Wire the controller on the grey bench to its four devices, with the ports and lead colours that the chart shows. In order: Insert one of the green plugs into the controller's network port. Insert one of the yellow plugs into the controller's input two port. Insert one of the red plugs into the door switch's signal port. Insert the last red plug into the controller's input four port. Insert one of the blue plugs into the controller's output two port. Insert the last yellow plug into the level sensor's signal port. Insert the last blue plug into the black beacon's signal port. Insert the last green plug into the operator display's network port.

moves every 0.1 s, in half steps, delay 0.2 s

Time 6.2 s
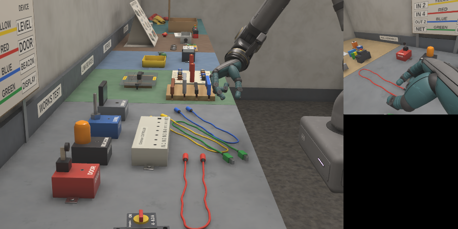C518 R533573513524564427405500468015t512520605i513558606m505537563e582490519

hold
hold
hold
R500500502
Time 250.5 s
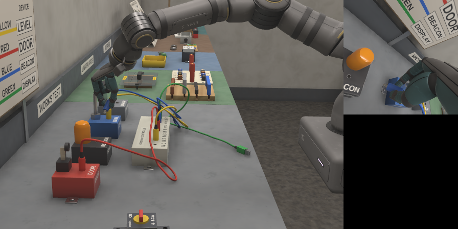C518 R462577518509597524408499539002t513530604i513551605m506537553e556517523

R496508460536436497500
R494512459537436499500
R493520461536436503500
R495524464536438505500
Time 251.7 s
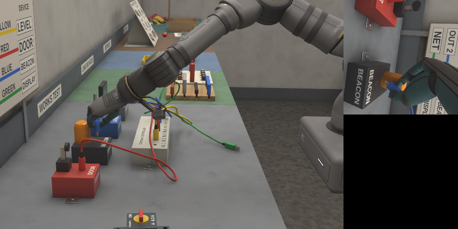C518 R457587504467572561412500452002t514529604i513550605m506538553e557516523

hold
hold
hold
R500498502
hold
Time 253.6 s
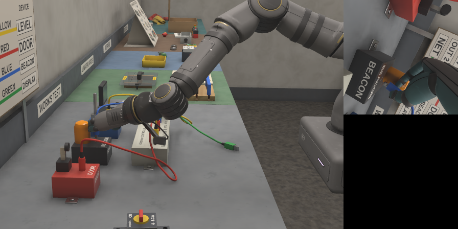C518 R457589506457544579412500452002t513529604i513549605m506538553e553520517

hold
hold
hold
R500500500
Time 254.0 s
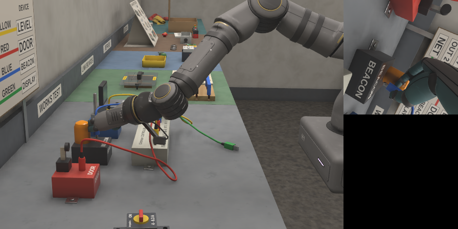C518 R457589506457544579412499452001t513529604i514549605m506538553e553520517

R500502500503500505500
R500502498504500509500
R501504496504500516500
R501504494505500520500e490520498
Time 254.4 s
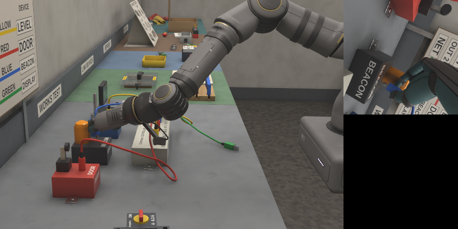C518 R457589506456542579412498452001t512530604i514549605m506538553e553520516

R501504494506500518500
R501502496504502516500
R500502498
hold
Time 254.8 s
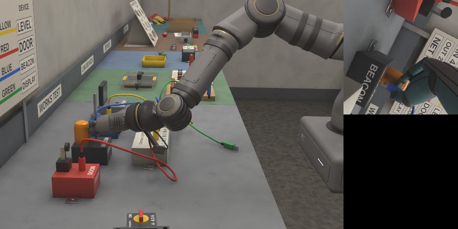C518 R457590505452535581413491452001t512530604i514549605m506538553e552523516

Rt504524489
hold
hold
R500502500
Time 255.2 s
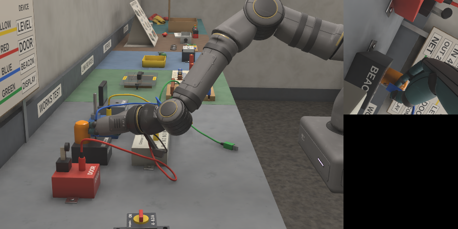C518 R457590505452534581413489453001t512530604i514549605m506538553e551524515

R500506498
R500508498
R500510500
R500510502
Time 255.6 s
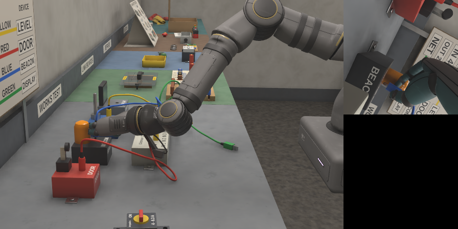C518 R457590505452534581413489453001t513530604i514549605m506538553e551524515

R500512502
hold
hold
hold
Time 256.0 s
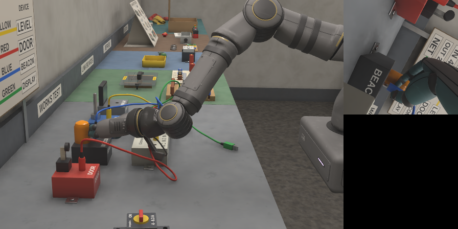C518 R457591505452533581413489453001t511530604i514550605m506538553e551525515

R500502502
R501498502t507524489
R501496502
R504494501
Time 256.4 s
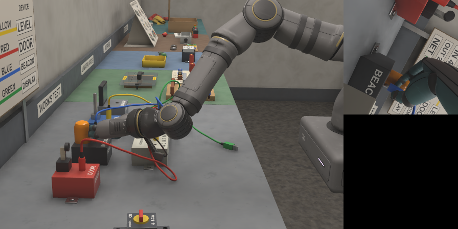C518 R457591505452533581413489453001t512530604i514550605m506538553e551525515

hold
R504498499
R502502499
R502506500
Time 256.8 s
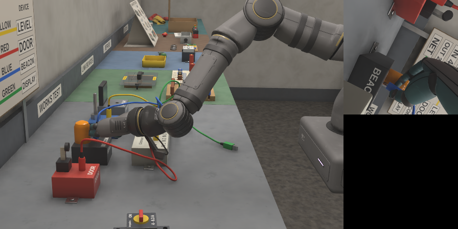C518 R458591505452534581413489453001t514530604i514550605m506538553e551524515

R502510500
R500512500
hold
R500508502
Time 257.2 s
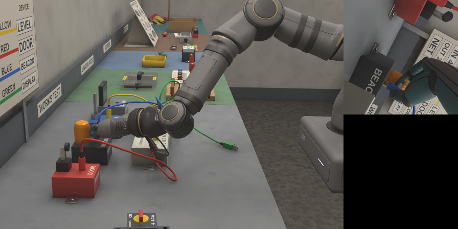C518 R458591504452533581413489453001t514530604i514550605m506538553e551524515

hold
hold
hold
hold
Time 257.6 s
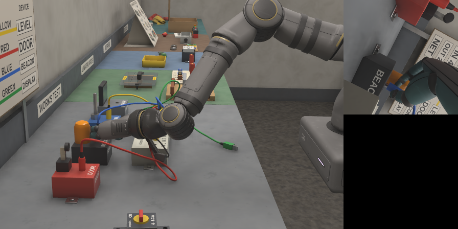C518 R458592504452533581413489453001t513530604i514550605m506538553e551525515

R498506501
hold
R496508501
R496510501
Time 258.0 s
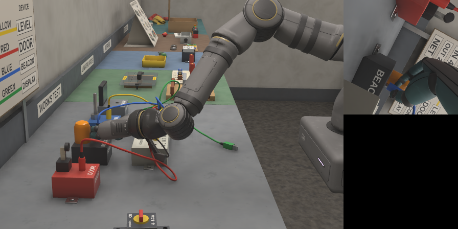C518 R458592504452533581413489453001t513530604i514550605m506538553e551525515

R498512501
hold
R500510502
hold
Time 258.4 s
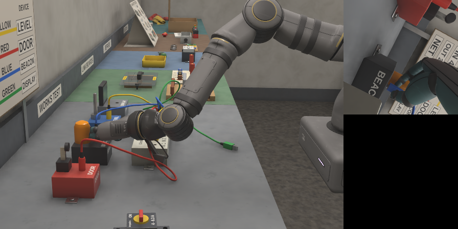C518 R457593504452533581413489453001t511531604i514550605m506538553e550525514

hold
R500510502t508524489
R500514502
R500516502
R497516503
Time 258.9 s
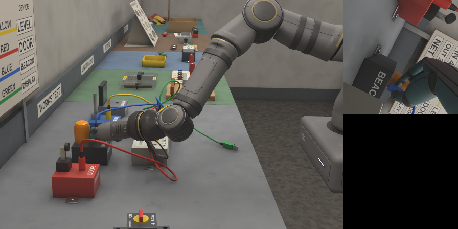C518 R458593504452533581413489453001t511531604i514550605m506538553e550526514

R497514503
R499514504
R499516504
R499518504
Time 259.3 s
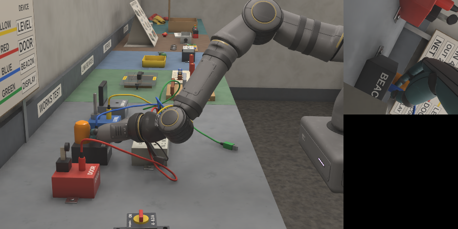C518 R458594504452533581413489453001t511531604i514550605m506538553e550526514

hold
R497516503t510524489
hold
hold
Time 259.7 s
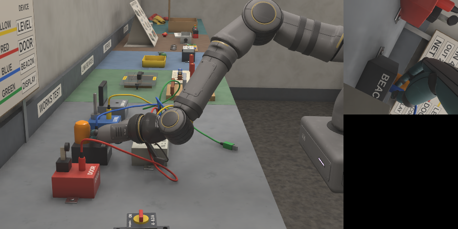C518 R458594504452533581413488453001t510531604i514550605m506538553e550527514

R499508504
R499502504
R499496504
R499492504e504494509
hold
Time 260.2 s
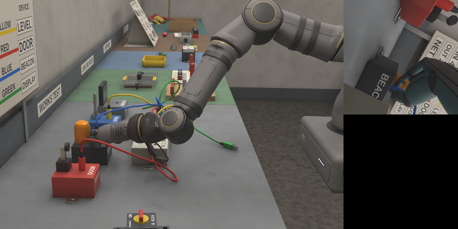C518 R458594504452533581413489452001t512531604i514550605m506538553e550526514

hold
hold
hold
R500496502
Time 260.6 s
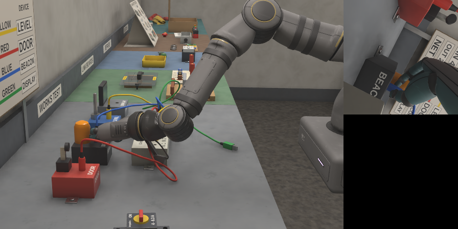C518 R458593504452534581413489453001t514530604i515550605m506538553e550526515

R500494502
hold
R500494502
hold
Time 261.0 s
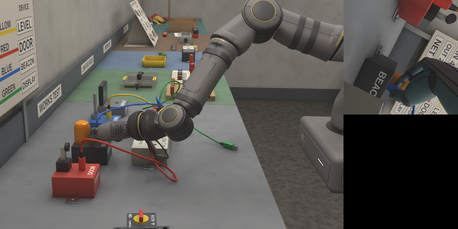C518 R458593504452534581413490453001t515530604i515550605m506538553e551525515

hold
Rt504513496i501488496
R500498502t499500500i499500500
R500500502t500499500i500501500
Rt499499500i500502500
R501504502t499499500i500502500
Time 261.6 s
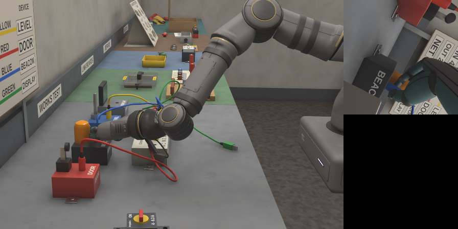C518 R458592504452534581413489453004t515528605i515551605m506538553e551525515

R502502499t499498500i500503500
R509490488t500498499
R518474476t500497500m500500501
R522446468t499497500i499500500m500499504
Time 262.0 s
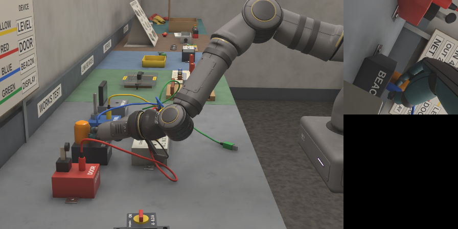C518 R458592504452534581413489453007t515526605i515554605m506538553e551525515

R522426470i499500500m500500505
R514422479i498500500m500500505
R509436490t499500500i499501500m500500505e519462505
R503462497m500499503
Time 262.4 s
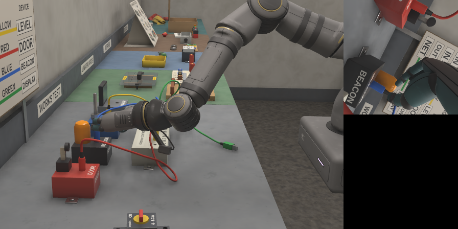C518 R461582499452534581413489453010t514523605i514554605m506538558e554517514

Rt499500500m499499503
hold
hold
R506474501t500497500i500503500
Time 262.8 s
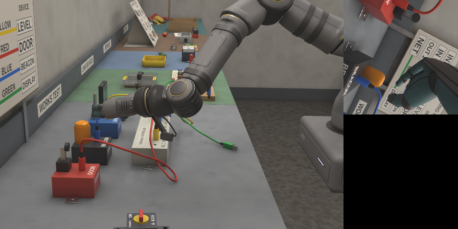C518 R462577498452534581413489453010t513523605i513555605m505536562e555515514

R516450500498496500500
R553426495494484492500t500497500
R591424490485470484500
R625436488474462471500e642374527
R637458487465464460500e663382506
